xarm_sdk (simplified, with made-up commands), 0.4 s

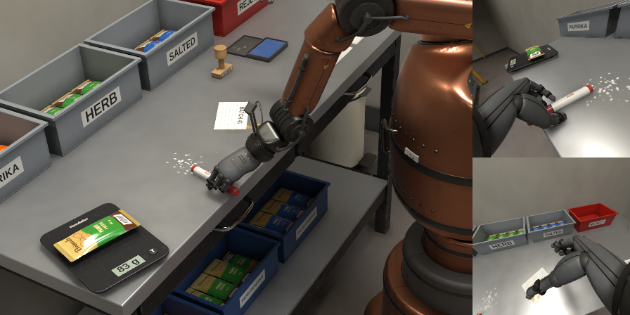R 419 -271 293, 70 24 -67, 13 -97 -20, 81, tips 13 -10 103, 18 89 104, 3 90 105, -11 90 102. L 598 -3 12, 28 -48 -83, -87 -50 0, 18, tips 13 -18 105, 13 -61 106, 5 -37 63, -8 -34 56. Camera 813 1327 974, -16 -82 -56, -97 23 -6
right.set_servo_cartesian([418.7, -271.1, 292.6, -163.4, -45.2, -4.1])
right.set_gripper_position(850)
right.move_thumb(12.5, -10.3, 103.3)
right.move_index(17.8, 89.0, 104.3)
right.move_middle(3.3, 89.6, 105.3)
right.move_ring(-10.6, 89.9, 102.2)
left.set_servo_cartesian([598.4, -2.9, 12.3, 180.0, -33.5, -59.9])
left.set_gripper_position(190)
left.move_thumb(13.1, -18.1, 104.7)
left.move_index(13.0, -60.9, 105.6)
left.move_middle(5.4, -36.5, 62.6)
left.move_ring(-8.5, -33.8, 55.6)

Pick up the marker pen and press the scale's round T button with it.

right.set_servo_cartesian([418.3, -270.9, 292.9, -163.4, -45.3, -4.2])
left.set_servo_cartesian([597.7, -3.0, 12.8, 180.0, -33.5, -59.9])
left.set_gripper_position(149)
left.move_thumb(13.0, -22.5, 104.2)
left.move_index(13.0, -56.4, 105.1)
left.move_middle(5.3, -36.6, 62.1)
left.move_ring(-8.5, -33.8, 54.6)
